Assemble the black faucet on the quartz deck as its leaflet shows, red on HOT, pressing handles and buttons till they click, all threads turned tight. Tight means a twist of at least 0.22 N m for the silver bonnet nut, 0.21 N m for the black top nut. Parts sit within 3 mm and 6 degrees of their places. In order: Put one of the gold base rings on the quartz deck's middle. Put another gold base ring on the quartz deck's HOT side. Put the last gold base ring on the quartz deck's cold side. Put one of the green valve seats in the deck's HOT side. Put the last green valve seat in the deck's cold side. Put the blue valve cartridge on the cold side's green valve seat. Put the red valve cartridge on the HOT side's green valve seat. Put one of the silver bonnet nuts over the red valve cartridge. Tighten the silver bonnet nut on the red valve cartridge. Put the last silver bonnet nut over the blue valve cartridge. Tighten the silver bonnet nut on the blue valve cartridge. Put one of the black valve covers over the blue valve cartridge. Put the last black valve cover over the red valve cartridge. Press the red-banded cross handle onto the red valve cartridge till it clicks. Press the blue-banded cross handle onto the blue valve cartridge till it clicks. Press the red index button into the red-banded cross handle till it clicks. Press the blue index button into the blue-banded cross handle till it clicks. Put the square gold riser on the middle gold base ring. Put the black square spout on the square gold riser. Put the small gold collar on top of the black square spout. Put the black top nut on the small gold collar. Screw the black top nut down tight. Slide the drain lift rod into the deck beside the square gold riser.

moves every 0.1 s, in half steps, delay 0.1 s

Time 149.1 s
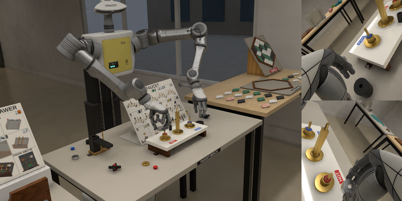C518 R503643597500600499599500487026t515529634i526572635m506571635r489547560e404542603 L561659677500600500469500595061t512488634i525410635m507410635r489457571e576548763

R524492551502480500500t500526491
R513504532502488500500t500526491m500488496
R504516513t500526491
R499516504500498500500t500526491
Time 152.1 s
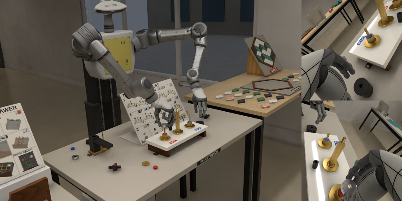C518 R508644606494600508600506500026t515529634i526572635m506571635r489547560e422532608 L561659677500600500469500595061t512488634i525410635m507410635r489457571e576548763

R496522501t498526491
R496516501t498526491
R496508503t498526491
R496506503t498526491
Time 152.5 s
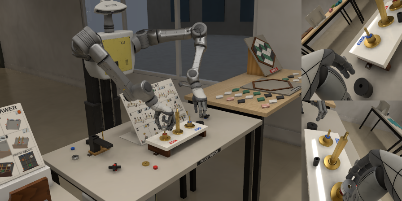C518 R507649606494599508600506500026t515529634i526572635m506571635r489547560e421536607 L562659677500600500469500595061t512488634i525410635m507410635r489457571e576548763

Rt498526491
Rt498526491
Rt497526491m501488495
Rt497526491
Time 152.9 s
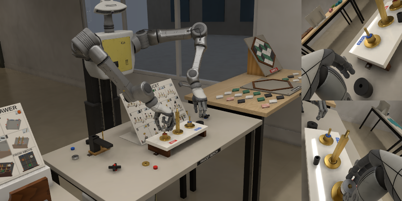C518 R507650606494600508600506500026t515529634i526572635m506571635r489547560e421538607 L561659677500600500469500595061t512488634i525410635m507410635r489457571e576548763

Rt497526491
R498508502t497526491m499489495
R498522502t497526491
R498528502t497526491
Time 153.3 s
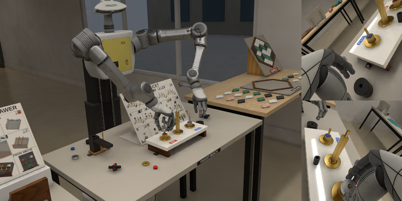C518 R507650606494600508600506500026t515529634i526571635m508571635r489547560e421539606 L561659677500600500469500595061t512488634i525410635m507410635r489457571e576548763

R496522501t497526491
R496512501t497526491
Rt498527491
Rt498527491m500490497
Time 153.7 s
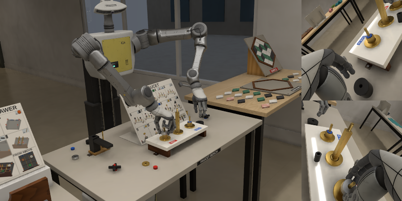C518 R507655606494600508600506500026t515528634i526571635m507570634r489547560e420543606 L561659677500600500469500595061t512488634i525410635m507410635r489457571e576548763

Rt498527491
Rt498527491
Rt498527491
Rt498527491
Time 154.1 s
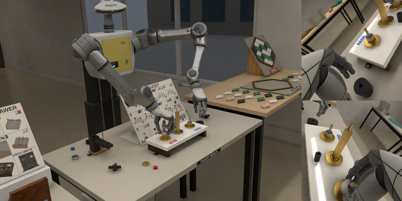C518 R507655606495600508600505500026t515528634i526571635m507570634r489547560e420543605 L561659677500600500469500595061t512488634i525410635m507410635r489457571e576548763

Rt498527491
Rt498527491
R496506503t499532488i497484494m499488495
R495508505491500495500t500538484i497480493m499485494
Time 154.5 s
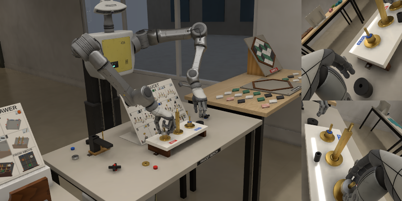C518 R507655606495600508600505500026t515528634i526571635m507570634r489547560e420543605 L561659677500600500469500595061t512488634i525410635m507410635r489457571e576548763

R495508507484506490500t500539484m499484494
R495502505487540492500t500538484i496480493m500483493
R494500503493576497500t500538484e446600491
R496500501498594498500t500538484m499482492e484576501
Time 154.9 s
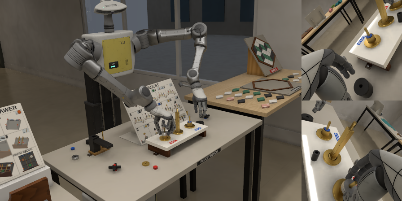C518 R508655606499600500599501488025t515529634i527571635m507571635r489547560e409556602 L561659677500600500469500595061t512488634i525410635m507410635r489457571e576548763

R498500502500596498500t500537484i497478492
R500500502498596498500t500537484e545548513
R500500500498596500500t500537484 L498498500
R500500500498596500500t500537484e575534522
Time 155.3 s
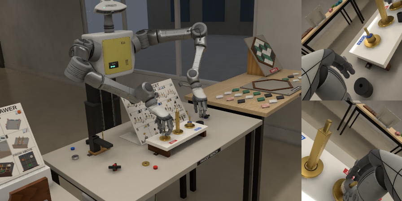C518 R507655606500600501567501426025t515530633i526571635m506571635r489547560e410570603 L562659677500600500469500595061t512488634i525410635m507410635r489457571e576548763

R500500500498596500500t500538484
R500500500498596500500t500538484e580532532
R498500498498596502500t500538484
R498498498498594502500t500538484
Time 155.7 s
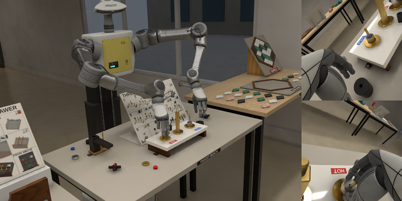C518 R507656606501600501502501400025t515529634i526571635m506570635r489547560e424577608 L561659677500600500469500595061t512488634i525410635m507410635r489457571e576548763

R498498498498596502500t500539484e574534543
R500498498498596502500t500538484
R498500498498590502500t500539484e567506540
R498498498498556502500t500538484
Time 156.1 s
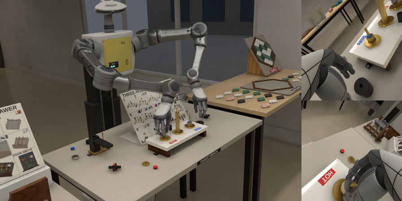C518 R508656606501600501436501423025t515529634i526570635m506570635r489547560e438584616 L562659677500600500469500595061t512488634i525410635m507410635r489457571e576548763

R498498498t499538484
Rt499538484
Rt499538484
Rt499530489i497484495m500487494
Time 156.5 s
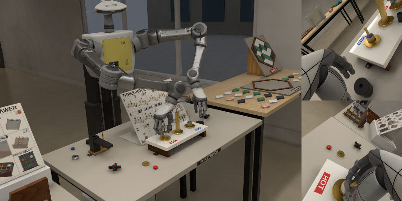C518 R508656606500600500419501441025t515529634i526570635m506570635r489547560e443583618 L562659677500600500469500595061t512488634i525410635m507410635r489457571e576548763

Rt499510497i499495498m500495498
Rt500499500i500501500m500501500
hold
Ri500501500
Rt500501500i500501500m500501500
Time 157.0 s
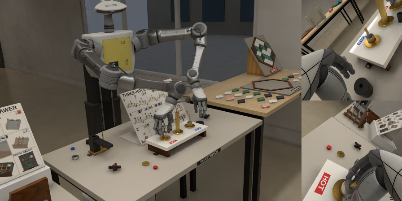C518 R508656606500600500419500441029t515526634i526572635m506572635r489547560e443583618 L562659677500600500469500595061t512488634i525410635m507410635r489457571e576548763

Rt500498500i500503500m500503500
Rt499495499i500506500m500507499r500499503
Rt499494500m501507500r500497506
Rt499497500i499504500m501504500r500497507
R496498501500494500500r500498507
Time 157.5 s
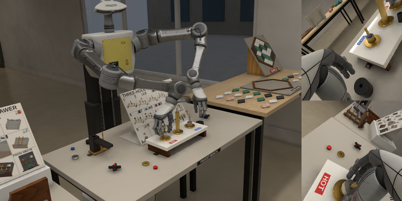C518 R508656606500600500419500441039t514522633i526577635m506578635r489546563e443583618 L562659677500600500469500595061t512488634i525410635m507410635r489457571e576548763

R496498501500458500500t500501500r500499505e486486486
R498498500500420500500
R496498501500404500500r500500502e449468464
R496498501500402498500
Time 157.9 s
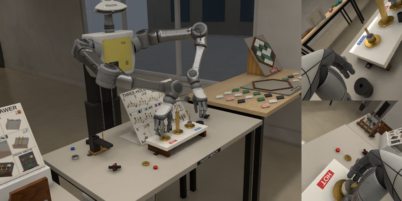C518 R508656606499600500441500419041t514522634i525579635m507579635r489543570e439580615 L562659677499600500469500595061t512488634i525410635m507410635r489457571e576548763

R496498501500400498500e435466464
R496498501502400500500
R496498501502400500500e426468469
R496498501502400498500
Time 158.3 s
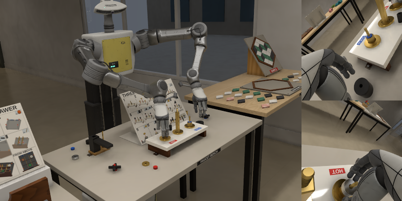C518 R508656606499600500512500401041t514522634i525579635m507579635r489543571e425572607 L562658677500600500469500595061t512488634i525410635m507410635r489457571e576548763

R496496501502398498500e425472478
R496496501502400498500
R496496499504400497500e458462489
R498498498504400497500
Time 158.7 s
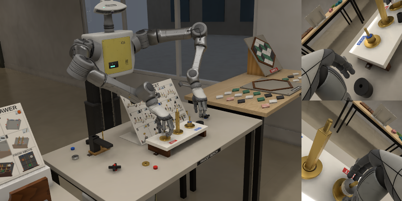C518 R507656606498600499577501436041t514522634i525579635m507579635r489543571e410566603 L561658677500600500469500595061t512488634i525410635m507410635r489457571e576548763

R498498500504400497500
R498498500504400497500
R502494498502400498500e615400536
R503488495499402496500
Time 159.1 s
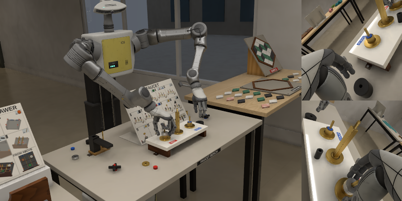C518 R507657607499600500600501507041t514522634i525579635m507579635r489543571e413551603 L561659677500600500469500595061t512488634i525410635m507410635r489457571e576548763

R499488496500400500500e595498533
R500492498502400502500e566550522
R494500499501400504500e556582517
R494500499501400504500e554604522 Le499502492
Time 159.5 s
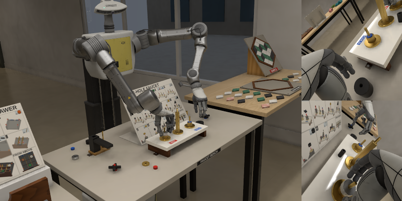C518 R508655606502600499568499573041t514522634i525579635m507579635r489543571e432547609 L562659677500600500469500595061t512488634i525410635m507410635r489457571e576548763

R496500499501400504500e564616534
R498500500501400504500e573616553
R498498502499402504500
R496498503499408504500
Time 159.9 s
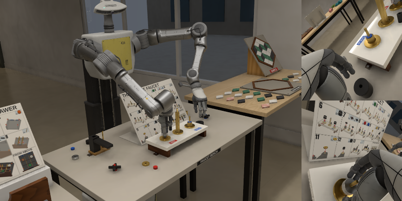C518 R508655606502600500498500600041t514522634i525579635m507579635r489543571e443567615 L561659677500600500469500595061t512488634i525410635m507410635r489457571e576548763

R499494506498442502500
R497496507498480502500
hold
hold
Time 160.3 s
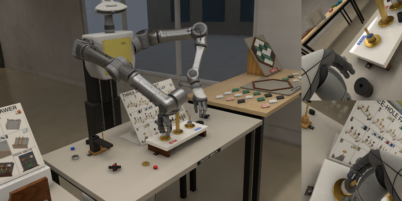C518 R508655606500600500456500590041t514522634i525579635m507579635r489543571e454575624 L562659677499600500469500595061t512488634i525410635m507410635r489457571e576548763

hold
hold
R493496507
R491496508
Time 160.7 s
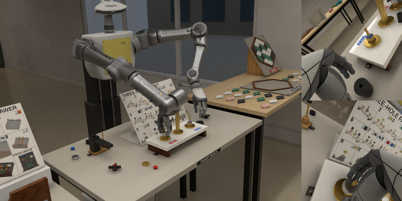C518 R508656605500600500456500590041t514522634i525579635m507579635r489543571e454575624 L562659677500600500469500595061t512488634i525410635m507410635r489457571e576548763

hold
hold
hold
hold
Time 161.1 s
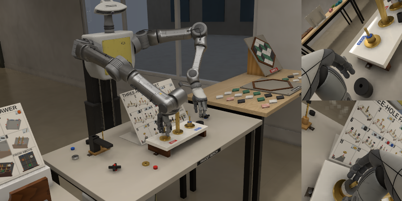C518 R507655606500600500456500590041t514522634i525579635m507579635r489543571e454574623 L562659677500600500469500595061t512488634i525410635m507410635r489457571e576548763

R493498505t500502500i500498500m500497500
Rt501504500i500496500m500495500e501520508
Rm500495500
Rt501503500i500496500m500495500
R495498505t500503500i500496500m500495500
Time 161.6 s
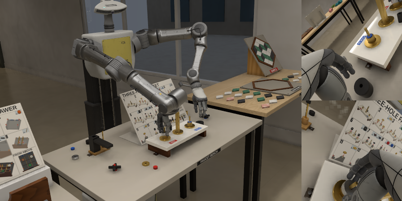C518 R507655606500600500456500590034t514525634i525576635m507575635r489543571e453574623 L562658677500600500469500595061t512488634i525410635m507410635r489457571e576548763

Rt500498500m500495500
Ri500496500m500499500
Ri500496500
hold
Rt501508499m500495498
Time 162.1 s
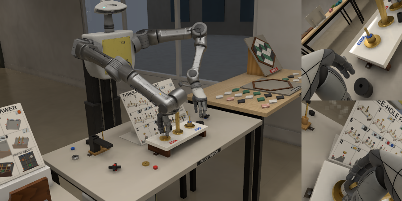C518 R507655607500600500456500590032t514523634i526571635m507572636r489543571e453574623 L562659677500600500469500595061t512488634i525410635m507410635r489457571e576548763

Rt502524494i499490497m500488495r500500497
R494498501500506500500t504537487i498483494m499481492
R494498501500542500500t503531490i498485495m499484494r500500497
R494498503500580500500t502528491m499485494r500500497
R494498501500598498500t503532489i497484494m499484493r500500497
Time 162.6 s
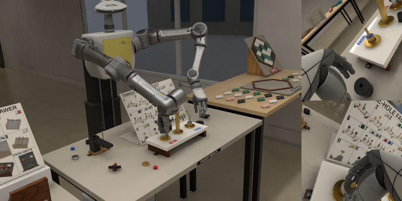C518 R507656607499600499468500595026t515527633i526570635m506570635r489543569e450573621 L562659677499600500469500595061t512488634i525410635m507410635r489457571e576548763

R494498501502602498500t504536486i497482493m499482492r500500497
R496498501502602498500t504538485i497481493r500500497
R498498500501600496500t504538484i497482493m500481491r500501497
R498498500499600496500t504537485r500501497
